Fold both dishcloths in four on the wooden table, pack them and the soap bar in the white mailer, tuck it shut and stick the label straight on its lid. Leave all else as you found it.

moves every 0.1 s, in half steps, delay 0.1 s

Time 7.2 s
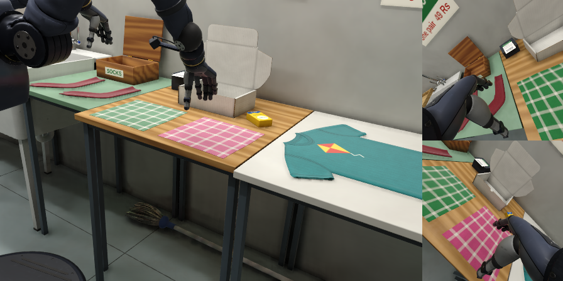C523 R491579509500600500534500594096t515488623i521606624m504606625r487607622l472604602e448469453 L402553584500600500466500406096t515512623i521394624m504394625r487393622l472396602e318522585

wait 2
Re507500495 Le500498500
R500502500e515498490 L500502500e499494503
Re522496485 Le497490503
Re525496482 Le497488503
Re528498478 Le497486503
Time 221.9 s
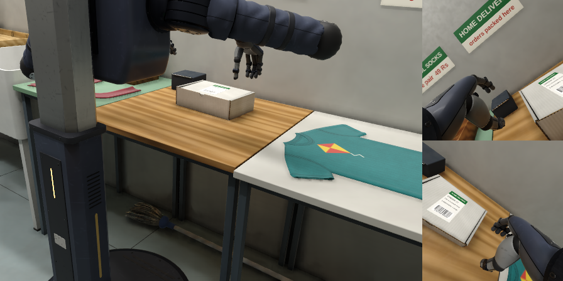C523 R530569561495600493560509580070t515504624i521589625m504589625r487590621l473588609e568527481 L459569609539577551454564439070t515495625i524411625m507411625r490460566l478461560e352572564

done
